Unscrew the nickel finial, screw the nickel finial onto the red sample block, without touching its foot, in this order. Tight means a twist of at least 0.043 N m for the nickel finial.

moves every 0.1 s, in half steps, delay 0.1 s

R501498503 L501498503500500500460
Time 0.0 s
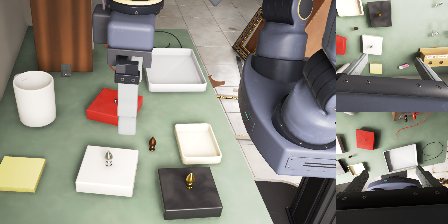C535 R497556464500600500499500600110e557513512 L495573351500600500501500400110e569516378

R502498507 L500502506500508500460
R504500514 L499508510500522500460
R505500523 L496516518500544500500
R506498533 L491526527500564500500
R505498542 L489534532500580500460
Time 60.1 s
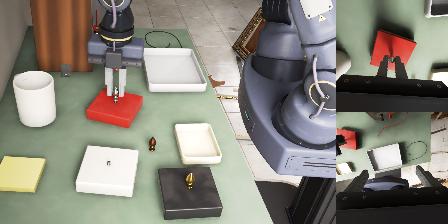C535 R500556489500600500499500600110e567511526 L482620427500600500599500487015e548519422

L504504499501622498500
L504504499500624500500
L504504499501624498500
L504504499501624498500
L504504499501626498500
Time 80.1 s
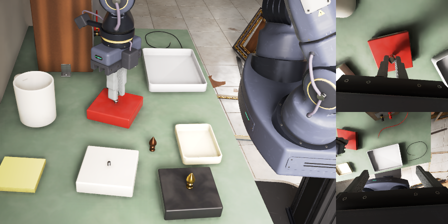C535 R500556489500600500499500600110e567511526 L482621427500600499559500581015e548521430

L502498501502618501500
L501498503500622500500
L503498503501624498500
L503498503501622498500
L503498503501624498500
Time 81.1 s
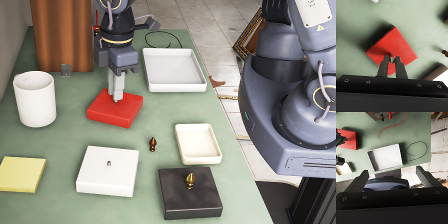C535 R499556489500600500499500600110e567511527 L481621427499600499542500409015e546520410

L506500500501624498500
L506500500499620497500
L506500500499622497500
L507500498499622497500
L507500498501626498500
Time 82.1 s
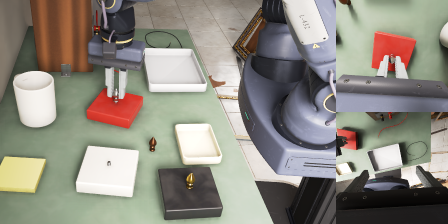C535 R500556489500600500499500600110e567511527 L482621427500600500403500525015e542525393

L503500497500622500500
L503500499500622500500
L503500499498624499500
L501500498498612499511
L501500498500572500500
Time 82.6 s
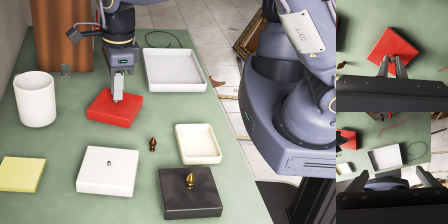C535 R500556489500600500499500600110e567511527 L482621427500600500481500598015e540530386

hold
L502500501500504500500
hold
hold
hold
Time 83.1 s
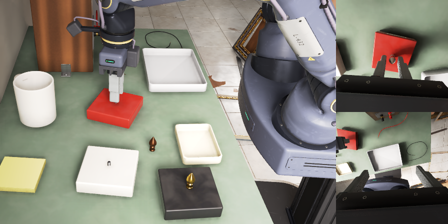C535 R500556489500600500499500600110e567511526 L482621427500600500513500599026e539531384

L502498501500450500500
L500498500500400500500
L500498500499380502500
L500498500499376502500
L503498499500376500500
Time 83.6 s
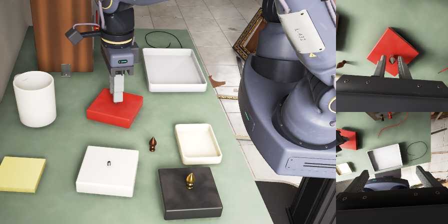C535 R500556489500600500499500600110e567511527 L482621427500600500457500590026e540529387

L502498501500378500500
L502498501499376502500
L502498501499378502500
L503498499500378500500
L503498499500376500500
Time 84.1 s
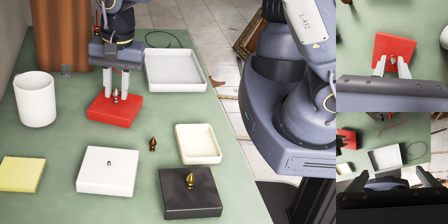C535 R500556489500600500499500600110e567511526 L482621427500600500400500501026e542525394

L500498500500378500500
L502498501500376500500
L502498501500378500500
L502498501499380502500
L502498501499378502500
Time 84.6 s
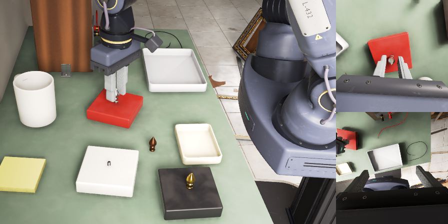C535 R500556489500600500499500600110e567511526 L482621427501600500457500410026e544522402

L502498501500376500500
L502498501500376500500
L503500499500378500500
L503500499500378500500
L502498501500378500500e506498546
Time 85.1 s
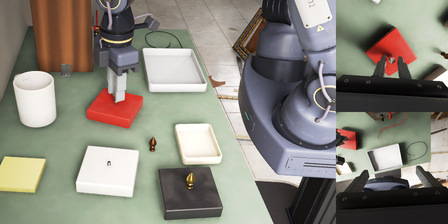C535 R500556489500600500499500600110e567511526 L482621427501600500563499422026e546520411

L502498501499378502500
L502498501499378502500
L503500499500378500500
L502500501500378500500
L502498501500378500500
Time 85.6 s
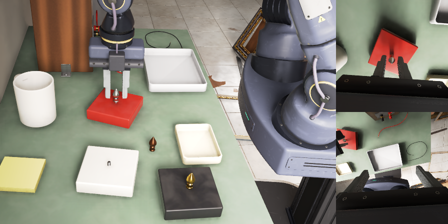C535 R500556489500600500499500600110e567511526 L482621427500600500597500523026e548520423

L502498501499388502486
L501498498499428502500
hold
hold
hold
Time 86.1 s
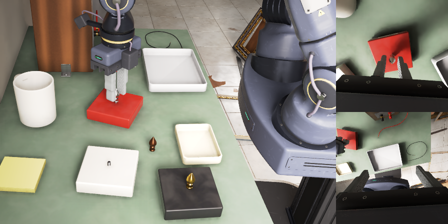C535 R500556489500600500499500600110e567511526 L482621427500600500553500585026e549521432

L502498501500500500500
L502500501500508500500
L502500501500550500497
L502500501500596500497
L502500501500618500500
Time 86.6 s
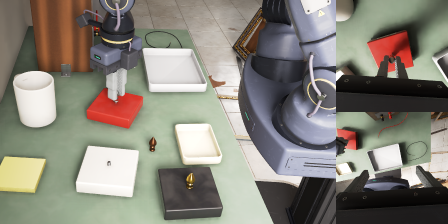C535 R500556489500600500499500600110e567511526 L482621427500600500565500576015e548521430

L502500501500620500500
L502500501501622498500
L502500501501624498500
L502500501501622498500
L504500501503622499500
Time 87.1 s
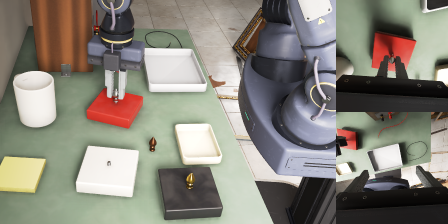C535 R500556489500600500499500600110e567511527 L482621427500600499597500475015e547520418

L504500501501620498500
L504500499500622500500
L504500499500624500500
L504500499501622498500
L504500499499622497500
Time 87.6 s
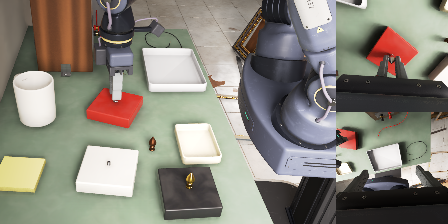C535 R500556489500600500499500600110e567511527 L481621427499600500520500402015e546520408

L504500499500622500500
L504500499500624500500
L505500497498622499500
L505500497499622497500
L503500497499622497497
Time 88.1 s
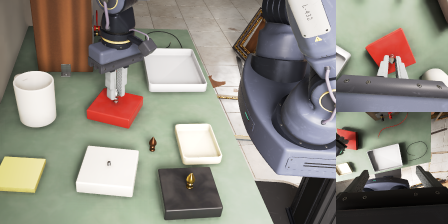C535 R500556489500600500499500600110e567511527 L481621427499600500414499449015e543523397

L503500497498622499500
L503500497500620500500
L503500497500624500500
L503500497500624500500
L503500497498624499500
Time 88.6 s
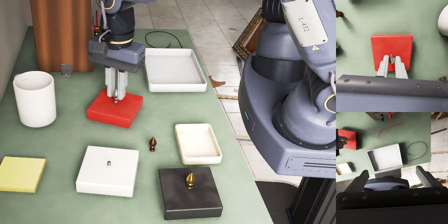C535 R500556489500600500499500600110e567511527 L482621427500600501411500545015e542526391

L503500499498624499500
L501500498500624500500
L501500498500614500511
L501500498500572500500
L501500498500526500500
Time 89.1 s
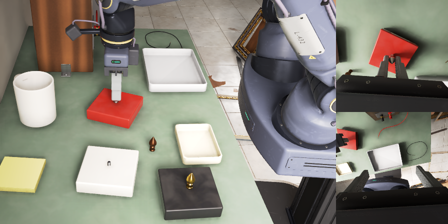C535 R500556489500600500499500600110e567511526 L482621427500600500501500600015e540531384

L502500501
hold
hold
hold
L502498501500450500500
L502498501500400500500
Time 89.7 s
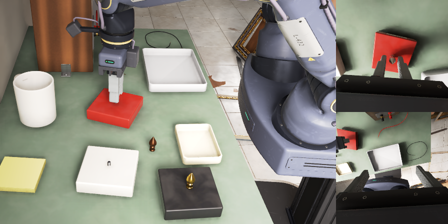C535 R500556489500600500499500600110e567511526 L482622427500600500509500600026e539531383

L502498501500380500500
L502498501500378500500
L502498501500378500500
L502498501498378499500
L502498501498378499500
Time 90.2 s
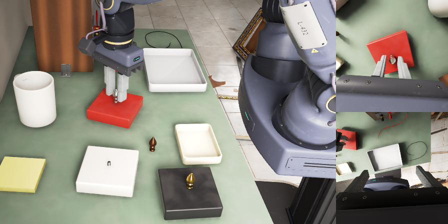C535 R500556489500600500499500600110e567511526 L482622427500600500415500553026e541527390

L502498501500376500500
L502498501499376502500
L502498501500378500500
L502498501500378500500
L500500500500376500500
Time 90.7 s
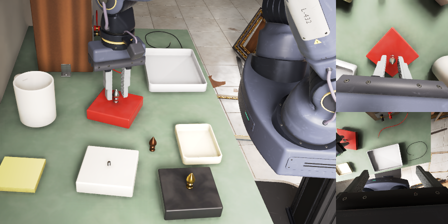C535 R500556489500600500499500600110e567511526 L482621427500600500415501447026e543524397

L502500501500376500500
L502498501500378500500
L503498499500378500500
L500498500500378500500
L502498501500378500500
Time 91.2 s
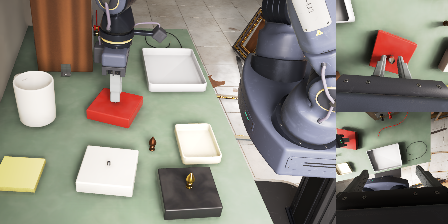C535 R500556489500600500499500600110e567511526 L482622427500600500512500401026e545521406

L502498501500378500500
L503500499500378500500
L503500499500378500500
L502498501500378500500
L502498501500376500500
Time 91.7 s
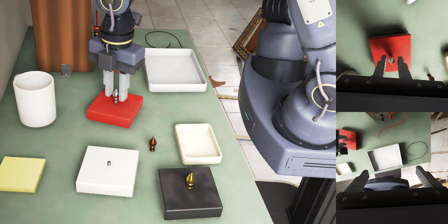C535 R500556489500600500499500600110e567511526 L482622427500600500594500467026e546520415

L502498501500378500500
L502500501500378500500
L502500501500378500500
L503498499500384500486
L503498499500430500500
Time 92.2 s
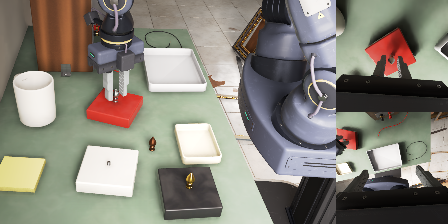C535 R500556489500600500499500600110e567511526 L482622427500600501571499571026e548521427

L503498499498472499500
hold
L502498501499510502500
L502498501499552502500
L502500501500596500500
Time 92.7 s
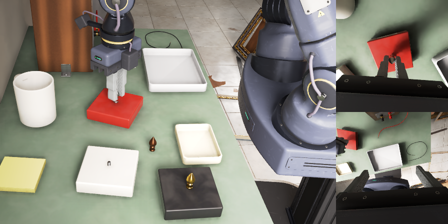C535 R500556489500600500499500600110e567511526 L482622427500600500559500581015e548521431

L502500501501618498500
L502500501501620498500
L502500501500622500500
L502500501502624501500
L504500501503622499500
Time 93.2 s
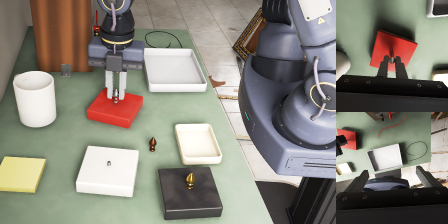C535 R500556489500600500499500600110e567511527 L482622427500600499599500487015e547520420

L504500501501624498500
L504500501501624498500
L504500501501620498500
L504500501500624500500
L504500501500624500500
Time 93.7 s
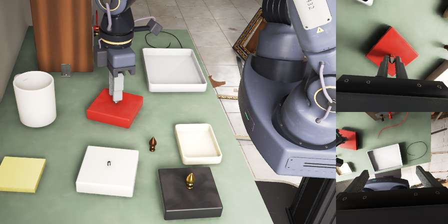C535 R500556489500600500499500600110e567511527 L481622427500600500531500405015e545521409

L504500499498622499500
L504500499499622497500
L504500499501622498500
L504500499500622500500
L504500499500624500500
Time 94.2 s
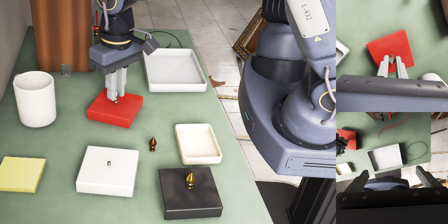C535 R500556489500600500499500600110e567511527 L481622427500600500428500430015e544523400

L504500499498624499500
L503500499498622499500
L503500499501622498500
L503500499501624498500
L503500499500622500500
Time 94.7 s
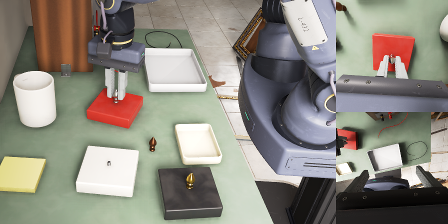C535 R500556489500600500499500600110e567511527 L482622427500600500411500546015e541527391

L503500499499622502500
L503500499500622500500
L501500498500624500500
L501500498500616500511
L500500500500570500500
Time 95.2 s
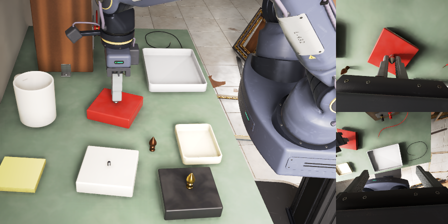C535 R500556489500600500499500600110e567511527 L482622427500600500501500600015e539531384

L500500500500526500500
hold
hold
hold
hold
hold
